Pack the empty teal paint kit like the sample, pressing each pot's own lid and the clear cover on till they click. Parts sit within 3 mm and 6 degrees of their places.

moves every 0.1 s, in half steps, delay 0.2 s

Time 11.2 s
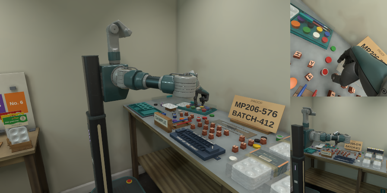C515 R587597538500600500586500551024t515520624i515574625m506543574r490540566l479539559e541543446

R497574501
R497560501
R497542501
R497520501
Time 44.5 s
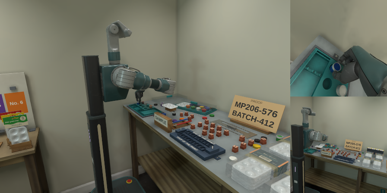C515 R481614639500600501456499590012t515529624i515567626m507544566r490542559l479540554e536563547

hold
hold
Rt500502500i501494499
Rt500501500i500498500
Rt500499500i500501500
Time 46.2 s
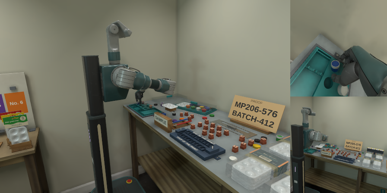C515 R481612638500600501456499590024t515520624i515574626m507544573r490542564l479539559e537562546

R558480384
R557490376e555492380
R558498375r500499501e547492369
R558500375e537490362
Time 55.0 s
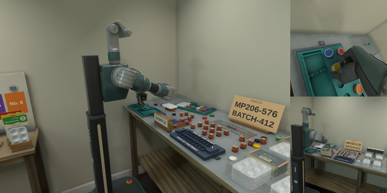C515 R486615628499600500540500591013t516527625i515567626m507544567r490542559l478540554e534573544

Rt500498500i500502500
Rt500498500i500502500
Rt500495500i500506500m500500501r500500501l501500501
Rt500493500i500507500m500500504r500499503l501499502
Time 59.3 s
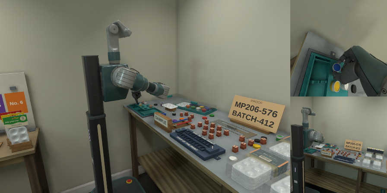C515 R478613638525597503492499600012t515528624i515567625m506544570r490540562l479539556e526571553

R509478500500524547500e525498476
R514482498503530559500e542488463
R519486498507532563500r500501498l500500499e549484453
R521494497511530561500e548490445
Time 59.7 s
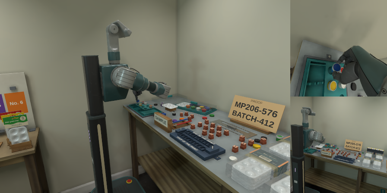C515 R478606639503600500504499600012t515528624i515567625m506544567r490541560l479540555e531570550

R518500495509524546500e534502452
hold
R498500499
R497500501500500500500
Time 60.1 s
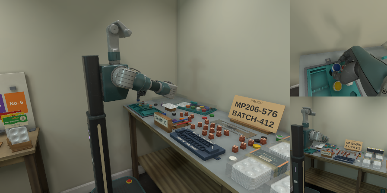C515 R481605638467594508524500597012t515528624i515567625m506544567r490542559l478540554e538569541

hold
R500508500498500499500
R499524502495500497500
R498534504491500496500
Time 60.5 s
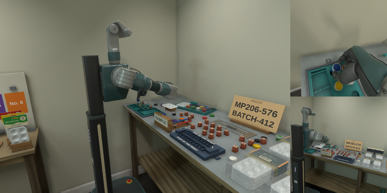C515 R481605639466594508524500597012t515528624i515567625m506544567r490542559l478540554e538569541

R497534501
R498526499496500498500
R499522497
R500518500
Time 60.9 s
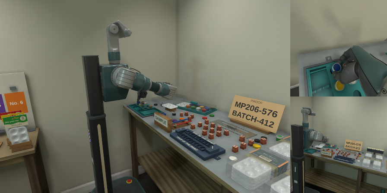C515 R481611639468595504524504597012t515528624i515567625m506544567r490542559l478540554e536571542

R498516499
R498512499
R498506499
hold
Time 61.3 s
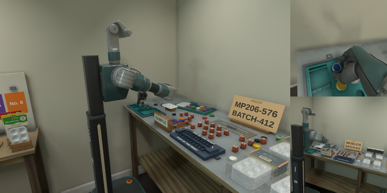C515 R481615639468595504524505597012t515528624i515567625m506544567r490542559l478540554e535573542

hold
Rt500502500i500498500
Rt500501500i500500501
Rt500499500i500501500
Rt500498500i500501500
Rt500498500i500503500
Rt500497500i500504500
Rt500497500i500506500
hold
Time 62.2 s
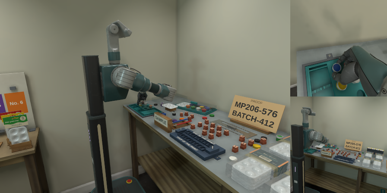C515 R481615639468595504524504597017t515525624i516568625m506544567r490542559l478540554e535573542

Ri500505500
hold
R501486498
R502462496
R518444480500500496500t500498500i499499500m500500502r500500502l500500502
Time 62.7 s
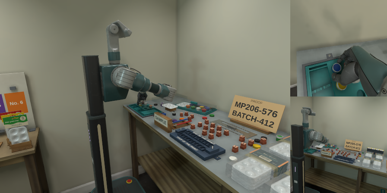C515 R481615639468595504524504597021t515523624i516574625m506544567r490542559l478540554e535573542

R544444450499502493500m500500505r500498503l500500503e544462459
R570458423498506490500t500498500m500500505r500498504l500500503e557464427
R584476407499508488500m500500504r500498503e557472408
R589490403499506488500t500499500r500500502l500500502
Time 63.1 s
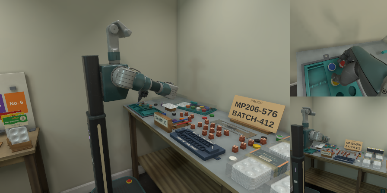C515 R487606632471596504525504597022t515521624i515574625m506544570r490540561l478540556e543566535

R590498404497506488500m500500502r500500502
R590498405497506488500
R589500407495506487500r500501502l501499502
R589500407495506487500e519474387
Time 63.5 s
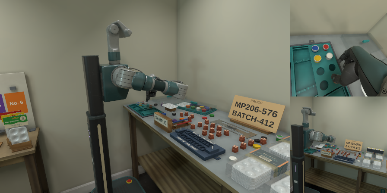C515 R507604613480598504531502595023t515520624i515574625m506543574r490539564l478540558e552563513

R589500407497506488500e511472385
R590500405497508488500e502472385
R588502405496508489500
R585504410494506488500
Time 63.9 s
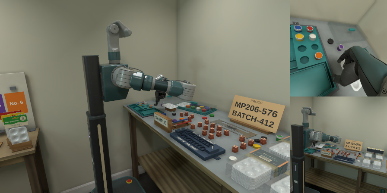C515 R526604594489599504535500594023t515520624i515574625m506543574r490540566l479539560e555558489

R581508415496506489500
R567514430496504489500
R547520449
R526518473
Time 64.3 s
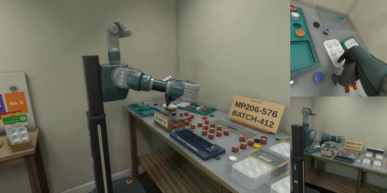C515 R545605576497600502540500592023t515520624i515574625m506543574r490540566l479539560e551555469

R510510489498502499500
hold
hold
R497498501
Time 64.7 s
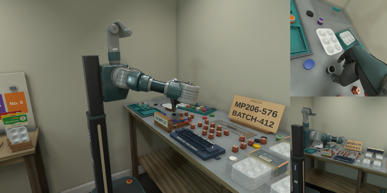C515 R550608570499600501540500591023t515520624i515574625m506543574r490540566l479539560e550555465

hold
hold
R496498503
hold
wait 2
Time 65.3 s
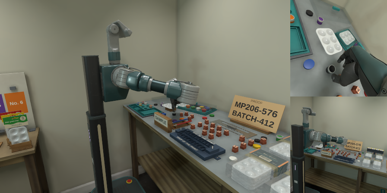C515 R550608570499600501541500591023t515520624i515574625m506543574r490540566l479539560e550555465

R498522504501500498500
R498542504501498498500e497514501
R499548502
R500536500
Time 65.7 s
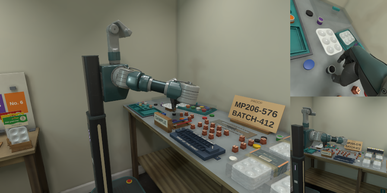C515 R550610571499600501540499591023t515520624i515574625m506543574r490540566l479539560e550557466

R497520501
hold
R497500501
hold
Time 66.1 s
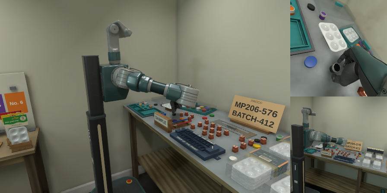C515 R550617571499600501540499592023t515520624i515574625m506543574r490540566l479539560e549559466

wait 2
Rt500505500i500496500
Rt500511500i500490500
Rt500502500i500498500l500500499
Rt501505499i501496499m500500497r500500497l500500498
Rt500501500i500498500m499500500r499500500l500500499
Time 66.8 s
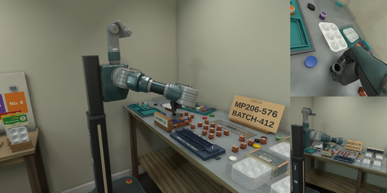C515 R550617571499600501540499592014t515527624i515568625m506543574r490540566l479539560e549559466

Rt500505499i500495499m500500498r500500499l500500499
Rm500500497r500500497l500500498
Ri501495499r500500497
R496486503m500500497r500500497l501500498
